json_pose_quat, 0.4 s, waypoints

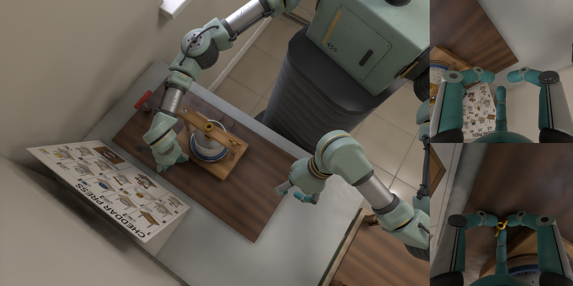R 631 -164 10, 0 0 -100, -95 -31 0, 16, tips 0 -16 133, 14 8 133, -14 8 133. L 440 177 200, 29 -3 -96, -16 98 -8, 24, tips 0 20 132, 18 -11 132, -17 -10 132. Base. Camera 705 174 1031, -22 -27 -94, -78 63 0
{"right": {"position": [0.631, -0.164, 0.010], "rotation": [0.001, 0.808, -0.589, 0.000], "gripper": 0.016, "thumb": [0.000, -0.016, 0.133], "index": [0.014, 0.008, 0.133], "middle": [-0.014, 0.008, 0.133]}, "left": {"position": [0.440, 0.177, 0.200], "rotation": [0.143, -0.085, 0.986, -0.027], "gripper": 0.024, "thumb": [0.000, 0.020, 0.132], "index": [0.018, -0.011, 0.132], "middle": [-0.017, -0.010, 0.132]}, "base": [0.000, 0.000, 0.000]}

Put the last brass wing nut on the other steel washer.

{"right": {"gripper": 0.000, "thumb": [0.000, -0.012, 0.130], "index": [0.009, 0.005, 0.129], "middle": [-0.008, 0.005, 0.129]}, "left": {"gripper": 0.025, "index": [0.019, -0.011, 0.132], "middle": [-0.018, -0.011, 0.132]}}
